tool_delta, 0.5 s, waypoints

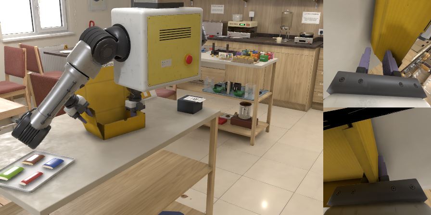R -138 633 1708, 0 100 0, 75 0 66, 9. L -347 543 1473, 45 81 39, 61 -59 53, 31. Base. Camera 665, 0 32 95, 100 0 0

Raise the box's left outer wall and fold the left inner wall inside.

R500499501501501500491 L500542556512500500554 B500500500
